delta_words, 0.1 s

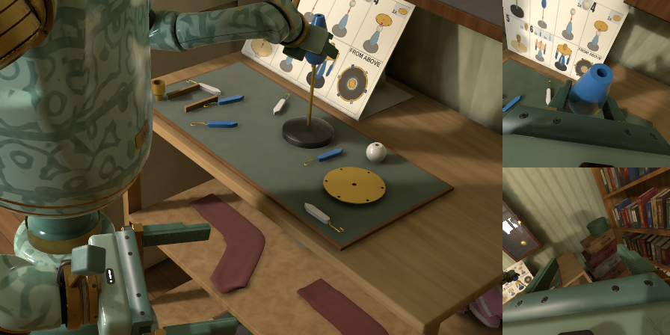R -18 572 635, 95 7 29, 27 25 -93, 110. L 171 718 1501, 49 58 65, 80 -1 -59, 52. Base. Camera 1656, 2 56 83, 100 -4 0

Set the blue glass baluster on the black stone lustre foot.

R right 0 L down 5 tipaway 0 close 10 B500500500
